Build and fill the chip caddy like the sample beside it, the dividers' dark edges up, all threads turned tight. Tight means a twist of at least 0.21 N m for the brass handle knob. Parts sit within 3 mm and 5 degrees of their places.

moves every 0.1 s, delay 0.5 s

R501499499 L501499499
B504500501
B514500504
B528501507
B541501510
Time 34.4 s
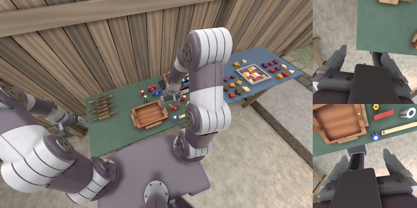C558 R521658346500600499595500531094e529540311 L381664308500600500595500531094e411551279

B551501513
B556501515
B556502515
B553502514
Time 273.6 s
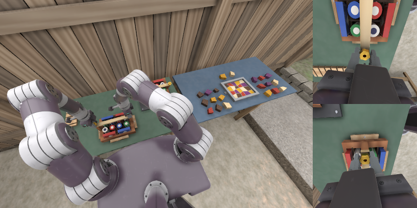C558 R450692341501600499534499406027e482577316 L391691323500600500505500400029e409571298

R501498499500472500500 L501498499500472500500
R501499499500454500500 L502498499500454501500
R501500499500445500500 L502499499500445501500
R501500499500443500500 L502500500500444500500
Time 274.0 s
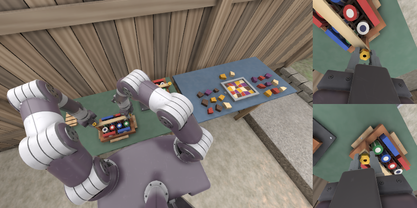C558 R450692340501600499470499405027e482577316 L391691323500600500443500418028e409571297

R502499499500443500500 L501499500500443500500
R502499500500444500500 L501499499500444500500
R502499500499443500500 L501499499500444500500
R501499499499443500500 L502499499500444500500
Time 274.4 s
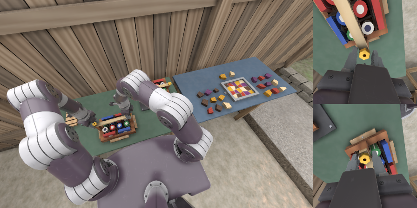C558 R450692341501600499514499401038e482577316 L391690323500600500484500401038e409571298

R501499499500443500500 L501499499499444500500
R501499499500444500500 L501499499499444500500
R501499499500443500500 L501499499500443501500
R501499500499443500500 L502499499500443501500
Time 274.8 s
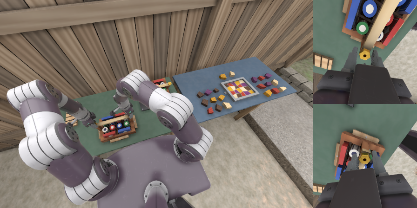C558 R450692341501600500582499443038e482577316 L391691323500600500561500421038e409571298

R502499500499443500500 L502499500500444500500
R502499499500444500500 L501498500500444500500
R501499499500444500500 L501498499500444500500
R501499499500443500500 L501499499500444500500
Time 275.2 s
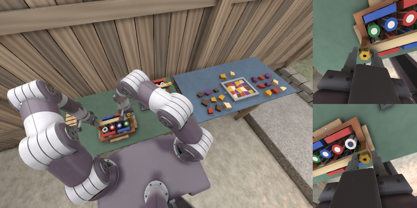C558 R450692340501600500598499521038e482577316 L391691323500600500599500489038e409571298

R501499499500444500500 L501499499500444500500
R502499499500443500500 L501499500500443500500
R501499500500444500500 L502499500500444501500
R501499500500444500500 L502499499500445501500
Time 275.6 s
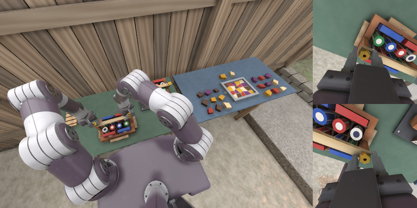C558 R450692340501600499552500586038e482577316 L391690323500600500576500565038e409571298

R501499500500443500500 L501499499500444500500
R502499499499443500500 L501498499500444500500
R501499499499443500500 L501499500500443500500
R501499499500445500500 L501499500500445500500
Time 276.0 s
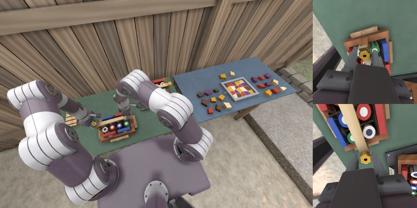C558 R450692340501600500473501596038e482577316 L391691323500600500505500600038e409571298

R501499499500450501500 L501499499500451501500
R502499499500459501500 L501498499500460501500
R502499500500476500500 L502499499500476500500
L502499499500491500500
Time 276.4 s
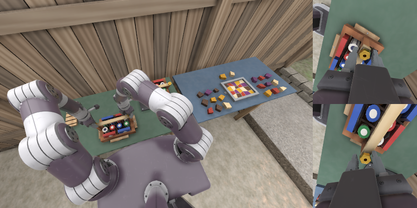C558 R450692341501600499411502546038e482577316 L391690323500600500431500573038e409571298

hold
L501499500
R501499499500504500484 L501499500500504500484
R501499499500523500500 L501498500500523500500
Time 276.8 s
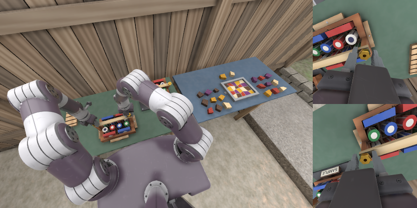C558 R450692340501600499402501482038e482577316 L391690323500600500401500516038e409571298

R501499499500544500500 L501498499500544500500
R502499499501555500500 L501498499500555500500
R502499499501557500500 L501498499501557500492
R502499499500558500490 L501498499501558500500
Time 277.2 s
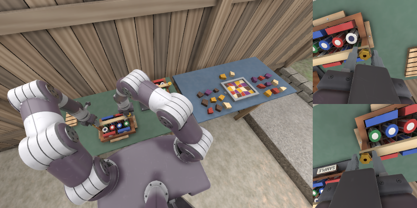C558 R450692341501600499402501479033e482577316 L391691323500600500401500513036e409571298

R502499499500558500500 L501498499500558500500
R502499499500558500500 L502498499500558500500
R502499499501557500500 L502498499500557500500
R502499499501557500500 L502498499500557500500
